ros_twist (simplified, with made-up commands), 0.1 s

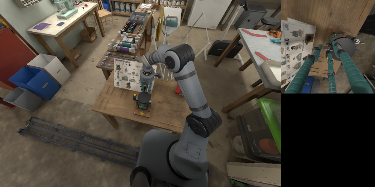R 493 265 216, 0 -1 -100, -51 -86 1, 44. Base. Head 15 57. Camera 7 186 914, 52 14 -84, 25 -97 0

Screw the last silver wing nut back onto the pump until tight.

twist: {linear: {x: 0.001, y: 0.008, z: 0.002}, angular: {x: 0.09, y: 0.00, z: 1.77}}
gripper: {position: 0.004}
cmd_vel: {linear: {x: 0.000, y: 0.000}, angular: {z: 0.00}}
head: {pan: 0.00, tilt: 0.00}
